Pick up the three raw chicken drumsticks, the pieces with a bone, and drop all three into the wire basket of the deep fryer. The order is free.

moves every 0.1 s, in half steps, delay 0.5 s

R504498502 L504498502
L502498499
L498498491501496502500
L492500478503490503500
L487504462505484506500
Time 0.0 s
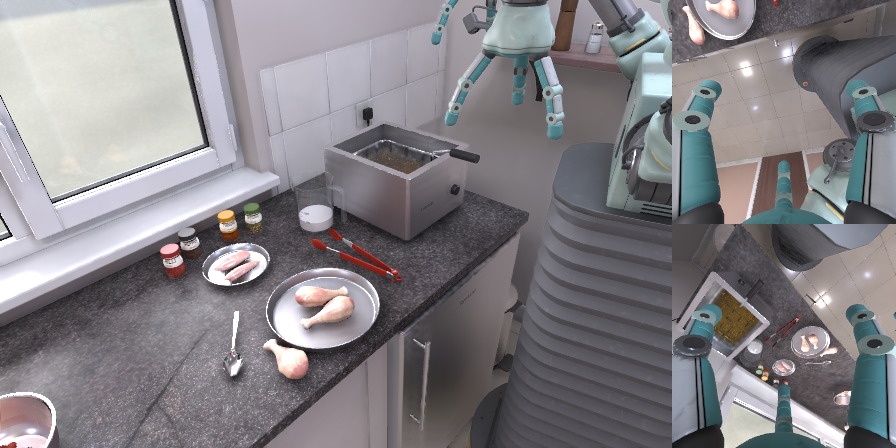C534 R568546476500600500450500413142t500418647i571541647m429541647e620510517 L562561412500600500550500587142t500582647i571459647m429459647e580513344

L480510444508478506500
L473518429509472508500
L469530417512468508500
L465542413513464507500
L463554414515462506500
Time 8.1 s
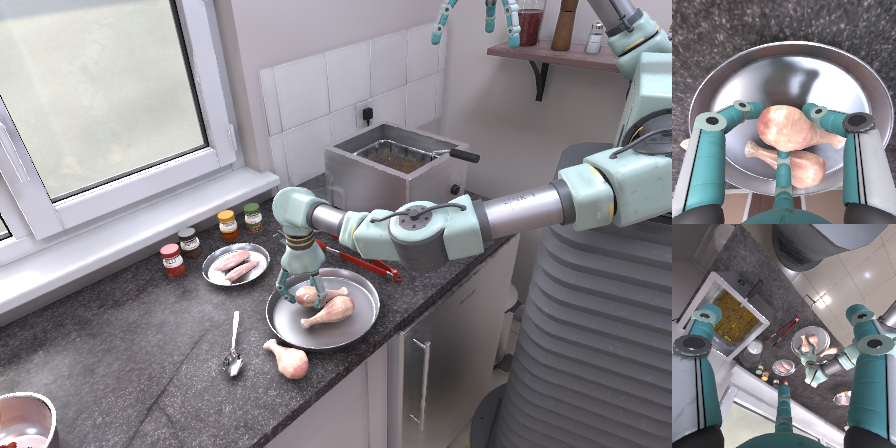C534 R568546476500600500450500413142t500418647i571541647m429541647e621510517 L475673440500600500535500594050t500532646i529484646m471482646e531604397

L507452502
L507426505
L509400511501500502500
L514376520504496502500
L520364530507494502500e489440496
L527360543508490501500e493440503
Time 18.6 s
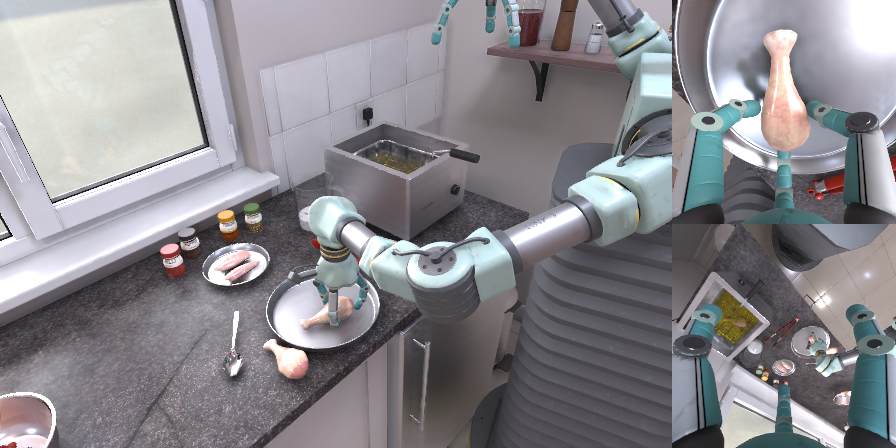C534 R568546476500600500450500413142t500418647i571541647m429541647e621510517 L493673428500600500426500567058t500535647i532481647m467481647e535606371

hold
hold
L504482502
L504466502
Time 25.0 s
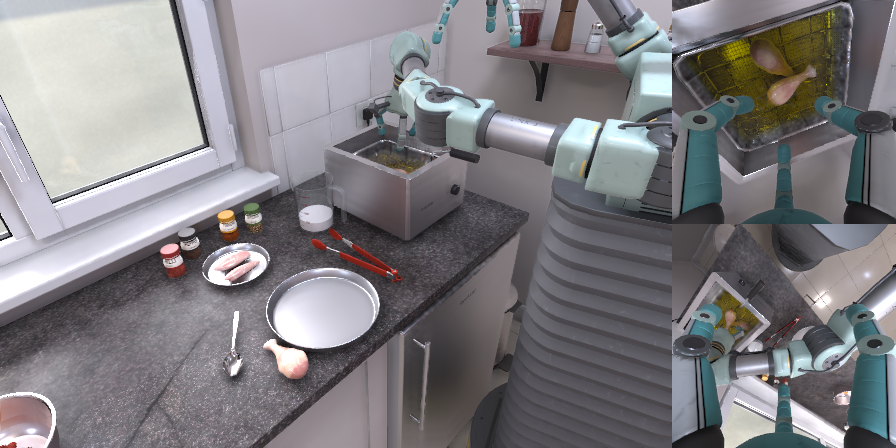C534 R568546477500600500450500413142t500418647i571541647m429541647e620510517 L536618533493597525416481550083t500550647i543476647m458476647e548576451

L441498367502482490500
L441496367502484490500
L441498367501484492500
L440498366501484492500
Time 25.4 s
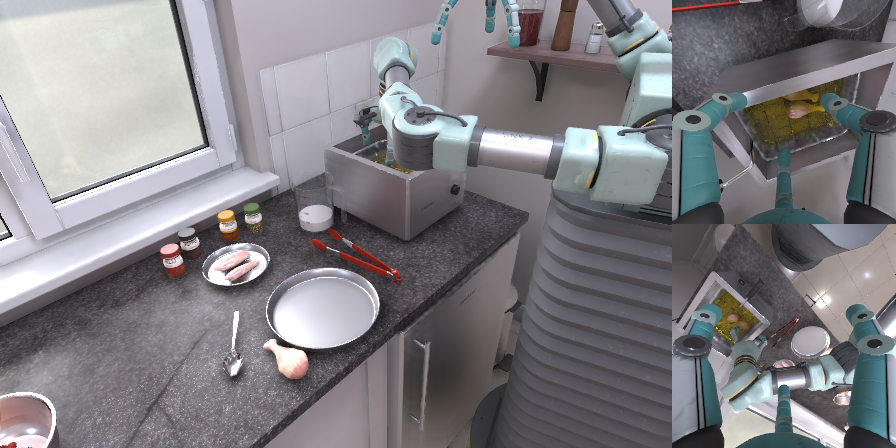C534 R568546476500600500450500413142t500418647i571541647m429541647e620510517 L526617511495597525412484545093t500554647i547473646m453473647e535576430

L441496367502482490500
L441496367502482490500
L443498366501482489500
L443498366501482489500
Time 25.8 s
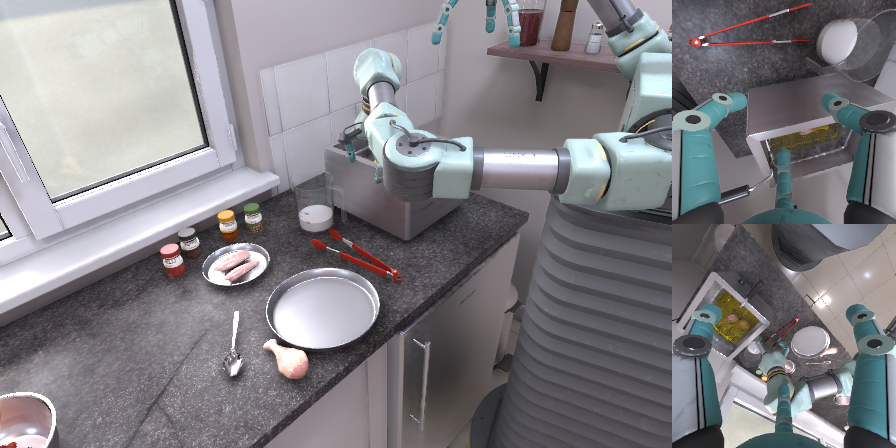C534 R568546476500600500450500413142t500418647i571541647m429541647e620510517 L517617490498596527408488536093t500555647i548473646m453473647e529580410

L441500367502484490500
L442502369502484490500e516504418
L442506369502482490500e518506424
L442510369501482492500e520506430
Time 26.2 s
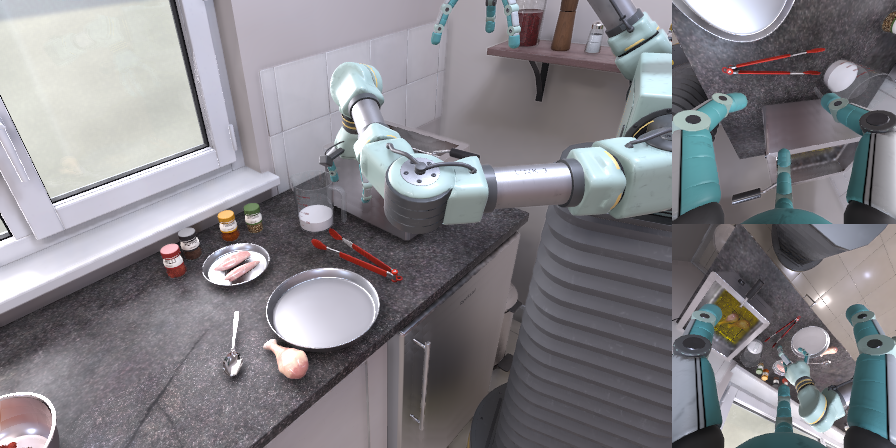C534 R568546476500600500450500413142t500418647i571541647m429541647e620510517 L506617468500596528404492527093t500555647i548473646m453473647e528581390

L442516369501482492500
L444522371501484492500
L444530371502482490500
L445538375502482490500
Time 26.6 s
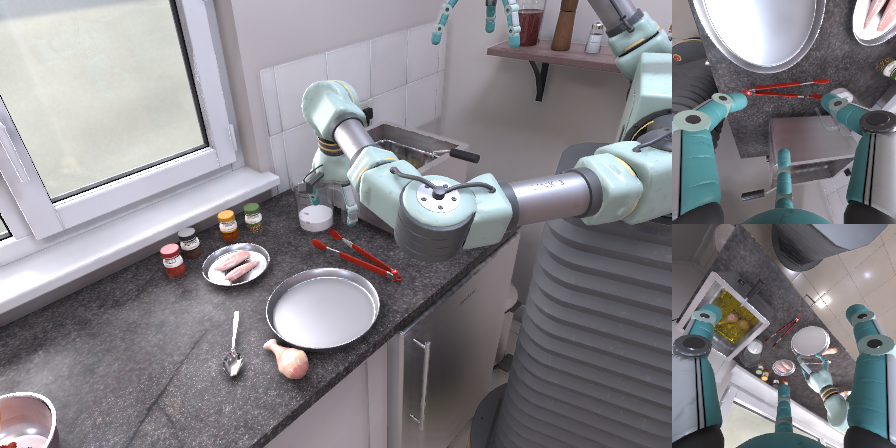C534 R568546476500600500450500413142t500418647i571541647m429541647e621510517 L497618447503596529402498518093t500555647i548473646m453473647e530581374

L446548376502482490500
L448560382501482492500
L452574390501482492500
L458588400502482493500
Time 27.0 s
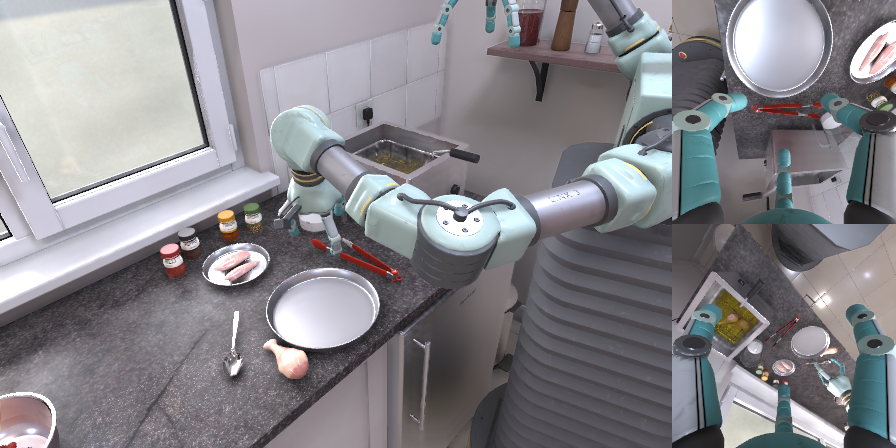C534 R568546476500600500450500413142t500418647i571541647m429541647e621510517 L487621426506595531400503509093t500555647i548473646m453473647e534582362

L465604415502484493500
L472616430502484493500
L482616450501486492500
L491610466501488494500
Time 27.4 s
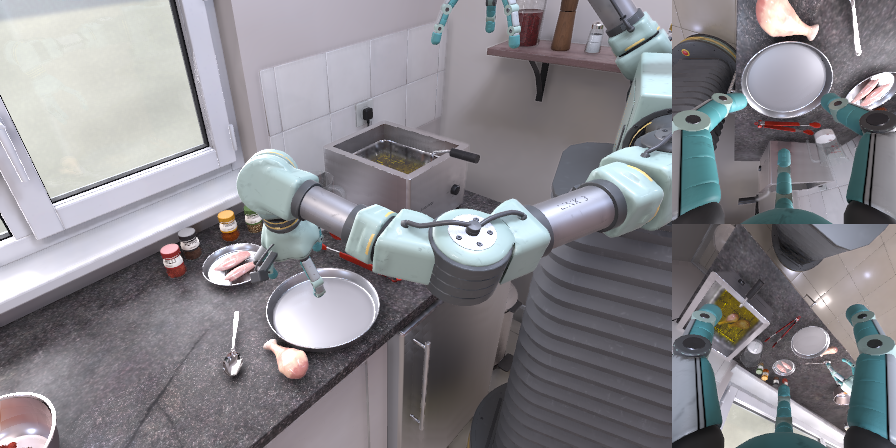C534 R568546476500600500450500413142t500418647i571541647m429541647e621510517 L478629406508594533400509499093t500555647i548473646m453473647e536583356

L496590483500492497500
L501568492
L503538497
hold
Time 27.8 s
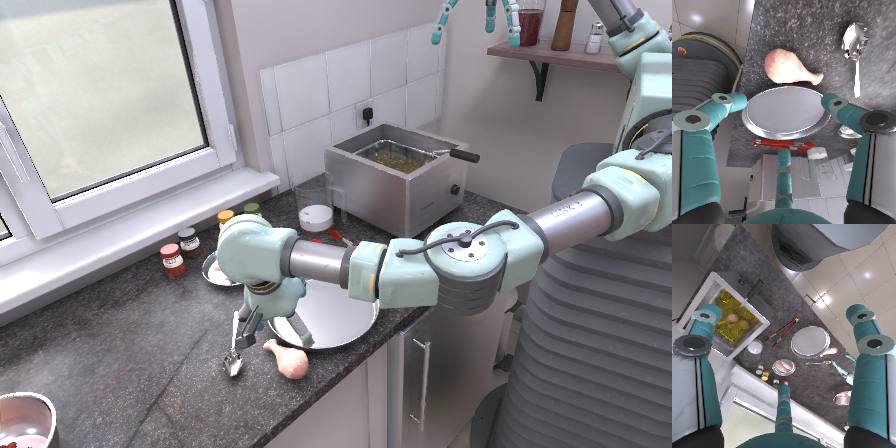C534 R568546476500600500450500413142t500418647i571541647m429541647e621510517 L471646392509593535402514490093t500555647i548473646m453473647e536589357

L507504502
hold
hold
hold
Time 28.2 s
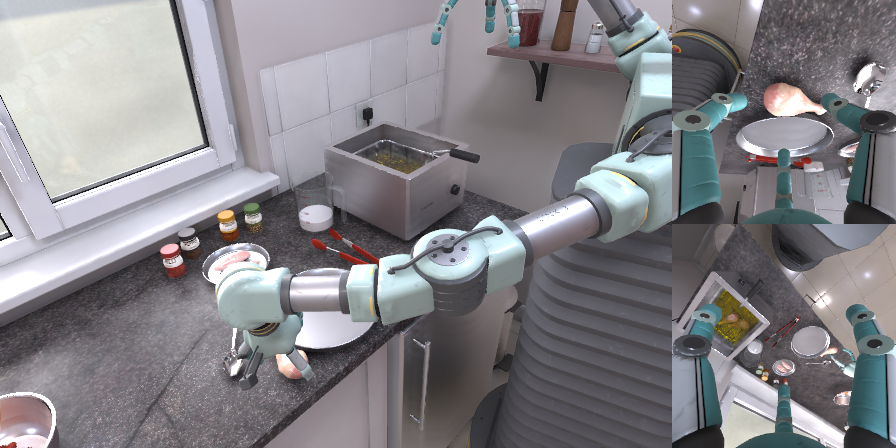C534 R568546476500600500450500413142t500418647i571541647m429541647e621510518 L470661389510593536402516486093t500555647i548473646m453473647e534596364

hold
L509508508t500496500i496502500m504502500
L511524514t500495500i495502500
L514538520i495502500m504503500
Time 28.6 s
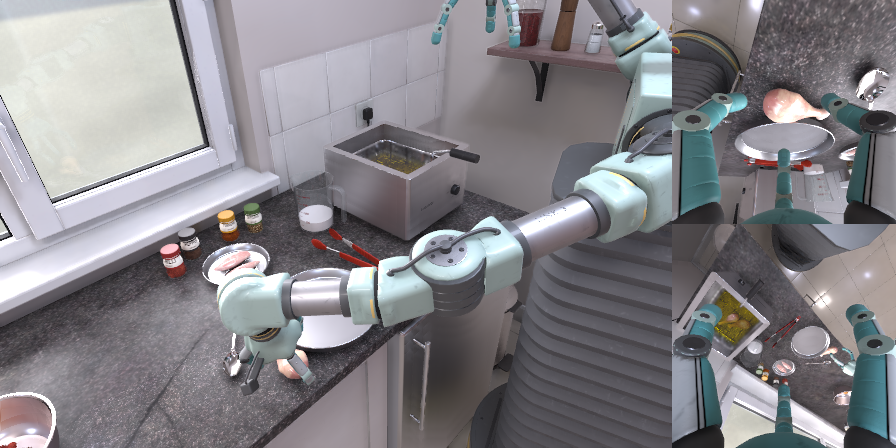C534 R568546476500600500450500413142t500418647i571541647m429541647e621510517 L470663389510593536402516486093t500555647i548473646m453473647e534597365

L515544521t500496500i495502500m504503500
L512540518t500495500i496503500m504503500
L511532517t500495500i496503500m504502500
L509518511t500495500i496503500m505502500
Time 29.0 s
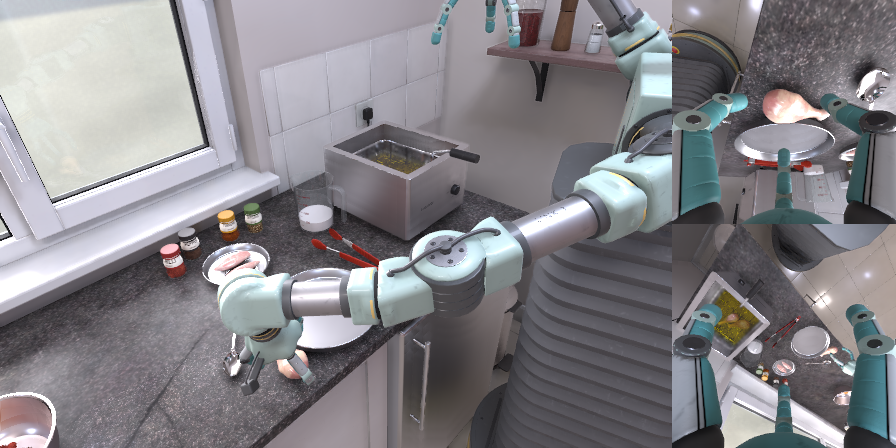C534 R568546476500600500450500413142t500418647i571541647m429541647e621510517 L470664389510593536402516485089t500553647i546474646m454474647e534597365

Lt500495500i496502500m505502500
Lt500495500i496502500m504502500
Lt500495500i496502500m504503500
Lt500495500i496502500m504503500
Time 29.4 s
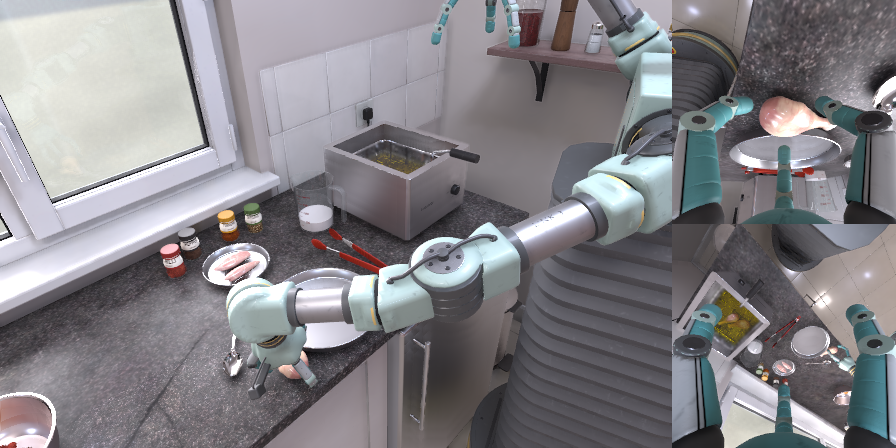C534 R568546476500600500450500413142t500418647i571541647m429541647e621510517 L471671392510593536402516485078t500547647i540477646m459477647e535601367

Lt500495500i496502500m504503500
Lt500495500i496502500m505502500
Lt500500499i501500500m505502500
Lt500501500i501500500m501501500
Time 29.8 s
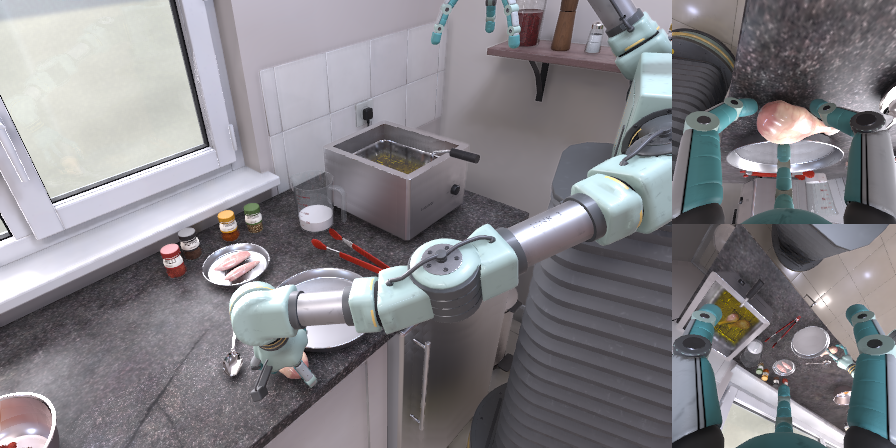C534 R568546476500600500450500413142t500418647i571541647m429541647e621510517 L471673393510593536402516485066t500541647i536479646m464479647e535602368

Lt500495499i494503499m505503499
Lt500489498i488507497m509506497
Lt500486496i485509495m513508495
Lm513508495
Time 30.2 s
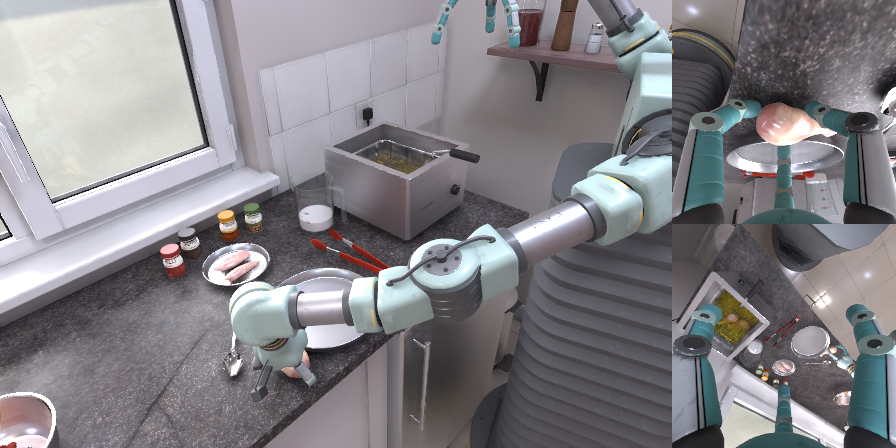C534 R568546476500600500450500413142t500418647i571541647m429541647e621510517 L471673393510593536402516485057t500536647i533481647m468482647e535603368

Lt500489497i487508496
hold
hold
hold
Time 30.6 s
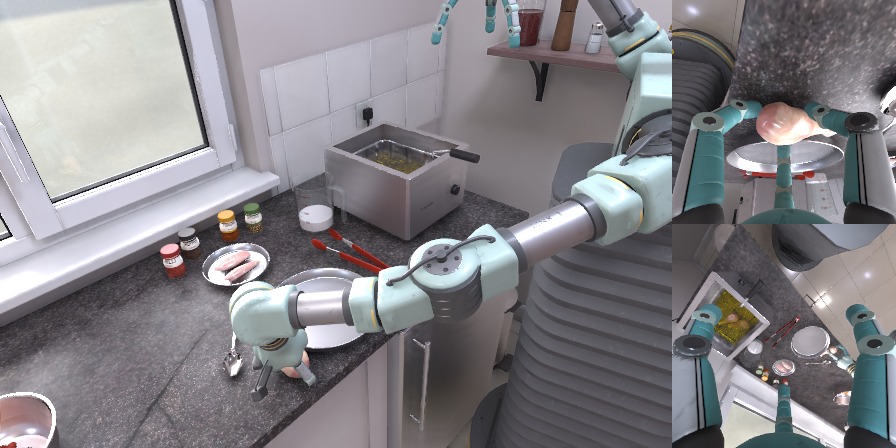C534 R568546476500600500450500413142t500418647i571541647m429541647e621510517 L471673393510593536402516485054t500534647i531482646m470483647e535603368

L507482502
L507466502
L508438504
L511416507
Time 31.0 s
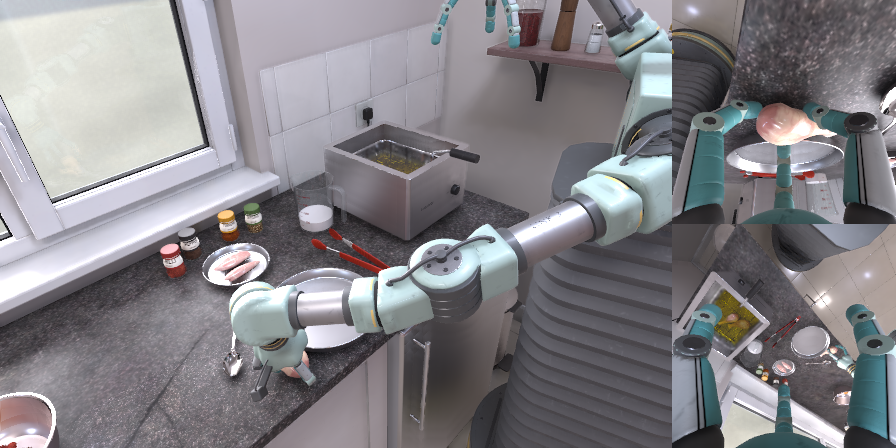C534 R568546476500600500450500413142t500418647i571541647m429541647e621510517 L471673393510593536402516485053t500533646i531482646m471483646e535603368

L514390514498506501500
L519372523497512503500
L523364535497520505500
L531364547495528507500
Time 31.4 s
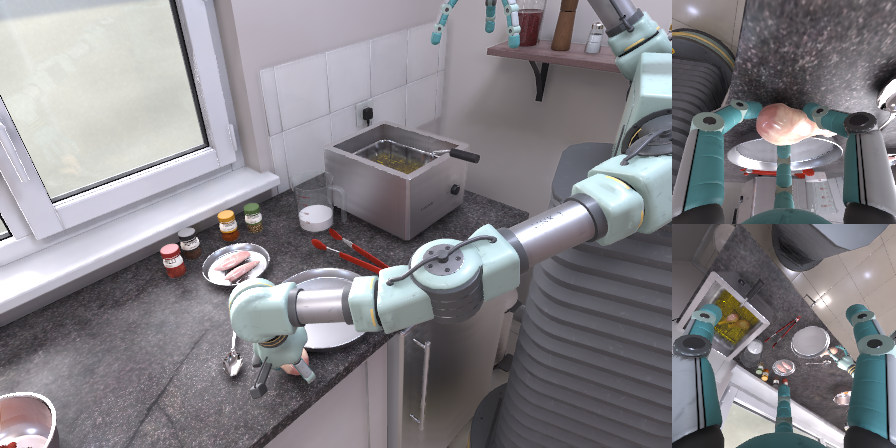C534 R568546476500600500450500413142t500418647i571541647m429541647e621510517 L471671393510593536402516485052t500533646i531482646m471483646e535602367

L536372561494532508500
L542380571494534508500
L551390585494536508500
L554400595496536508500i487509496m512508496
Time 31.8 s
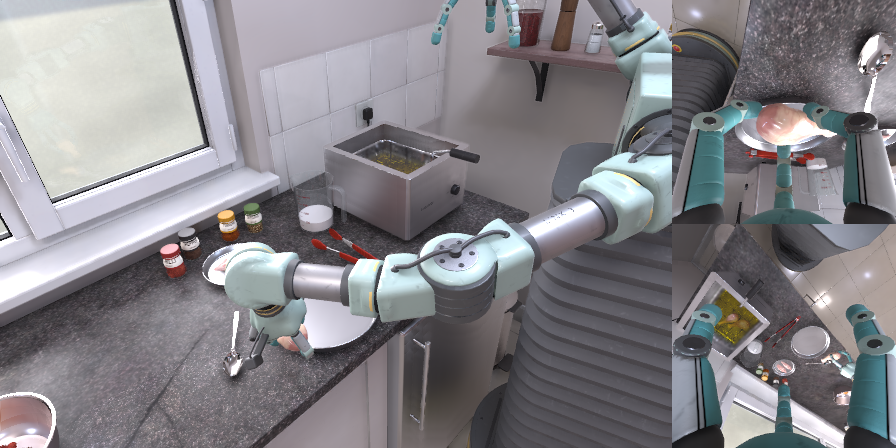C534 R568546476500600500450500413142t500418647i571541647m429541647e621510517 L472654396510593535402515489052t500533646i531482646m471483646e536595360

L559414604495536509500e483468539
L564426610495534509500e482476548
L566440616494534508500
L567448621494534508500
